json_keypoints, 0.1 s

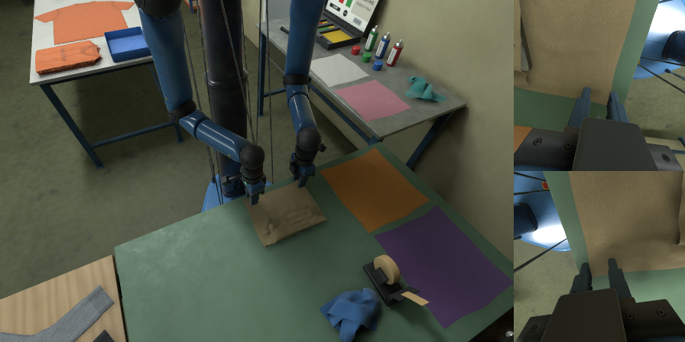R 349 -91 188, 0 0 -100, 100 1 0, 28. L 352 105 187, 0 0 -100, -100 -1 0, 28. Base. Camera 834 -309 1007, -56 27 -78, 42 91 2
{"right": {"points": [348.9, -90.4, 307.9, 324.8, -90.8, 187.9, 372.8, -90.3, 187.9]}, "left": {"points": [352.1, 105.1, 307.5, 328.1, 105.2, 187.5, 375.8, 105.7, 187.4]}, "base": [0.0, 0.0, 0.000]}

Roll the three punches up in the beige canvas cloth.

{"right": {"points": [348.8, -87.2, 295.1, 324.9, -87.2, 175.1, 372.9, -86.8, 175.1]}, "left": {"points": [352.7, 102.0, 294.6, 330.1, 101.9, 174.6, 375.2, 102.3, 174.6]}, "base": [0.0, -0.1, 0.000]}
